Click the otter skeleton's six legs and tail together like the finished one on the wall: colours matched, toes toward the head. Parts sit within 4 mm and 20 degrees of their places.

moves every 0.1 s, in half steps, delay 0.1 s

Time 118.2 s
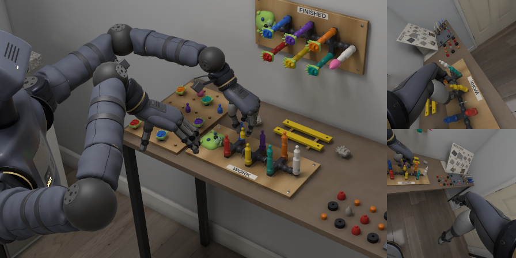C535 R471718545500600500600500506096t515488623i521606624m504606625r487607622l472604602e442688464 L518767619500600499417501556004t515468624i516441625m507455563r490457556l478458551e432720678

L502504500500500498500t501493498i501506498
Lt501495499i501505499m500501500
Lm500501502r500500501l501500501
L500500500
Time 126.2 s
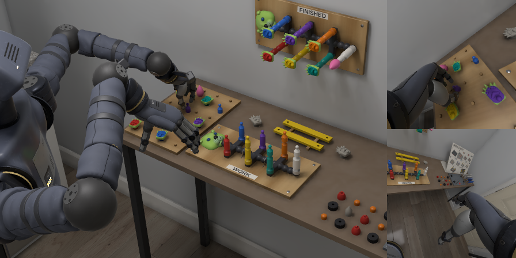C535 R471718545500600500600500506096t515488623i521606624m504606625r487607622l472604602e442688464 L475788692500600500444500417015t514475624i515432625m507456574r490460566l478461559e385727699

L500512500t500497500i500504500
L500504498t500497500i500504500
Li500504500
Lt500497500i500504500
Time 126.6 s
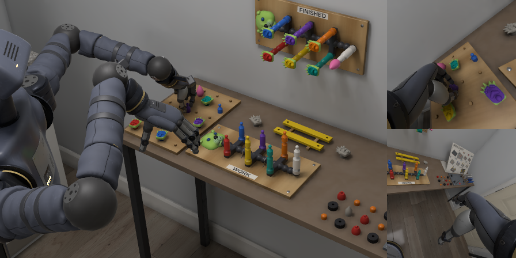C535 R471718545500600500600500506096t515488623i521606624m504606625r487607622l472604602e442687464 L475791692500600500444500417009t515471624i515436625m507456574r490460566l478461559e386727699

L500498500i500504500
L500486500t500497500i501504500
L500472500t500501500i500501500
L502456496t501496499i501504498m500500499r500500499
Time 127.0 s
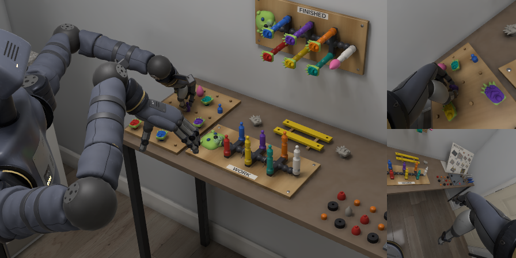C535 R471718545500600500600500506096t515488623i521606624m504606625r487607622l472604602e442687464 L475788692500600500444500417006t515469624i516440626m507456574r490460566l478461559e385727699

L504442492t501490497i501509496m500500497r500500497l501499498
L515430479t501486496i502512496
L526424462m500500497r500500497l501499497
L539432444m500500497r500500497e557468487
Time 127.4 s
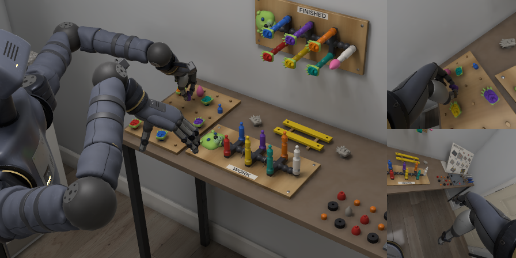C535 R471718545500600500600500506096t515488623i521606624m504606625r487607622l472604602e442687464 L478774687500600500444500417004t515468624i516441625m507456571r490460563l479460557e389725699

L548448431i502512496m500500497l500500498
L554462425m500500497r500500497l500500498
L558478419m500500497l500500498
L560488419m500500497r500499497l500499498
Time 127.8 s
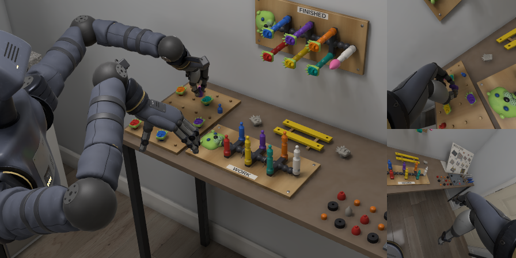C535 R471718545500600500600500506096t515488623i521606624m504606625r487607622l472604602e442688464 L490765671500600500444500417004t515468624i516441625m507456568r490460560l479460554e406717693

L562496418e584476455
L564498418500500498500m500500497r500499498l500499498
L564498420
L566500422
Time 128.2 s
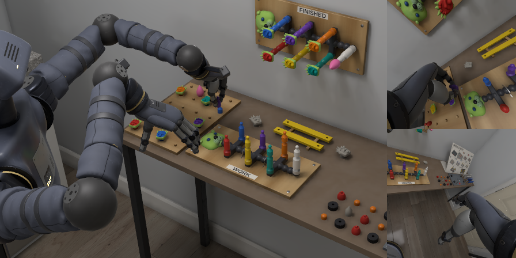C535 R471718545500600500600500506096t515488623i521606624m504606625r487607622l472604602e442688464 L504764654501600501444501417004t515468624i516441625m507456564r490459557l478459552e425714682

L568502426m500499498r500499499l500499499
L572504432e570492426
L577506438
L575504452502502498500r499499499
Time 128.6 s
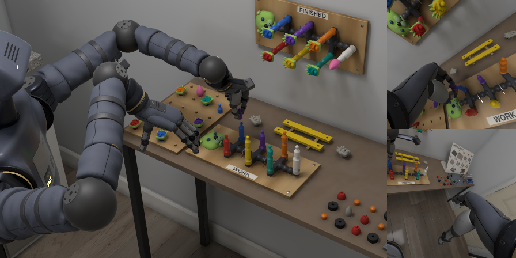C535 R471718545500600500600500506096t515488623i521606624m504606625r487607622l472604602e442688464 L518765640500600501444501417004t515468624i516441625m507455563r490458557l478458551e437713671

L566508464
L549516481
L530522490
L514516497
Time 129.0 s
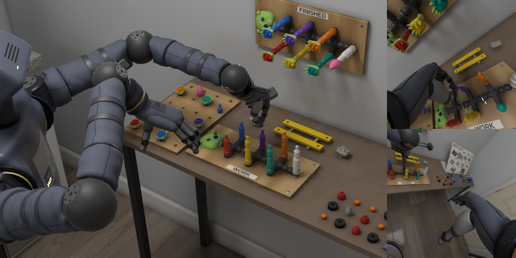C535 R471718545500600500600500506096t515488623i521606624m504606625r487607622l472604602e442688464 L531767633501600501444501417004t515468624i516441625m507455563r490458556l478458551e447715657

hold
hold
hold
hold
hold
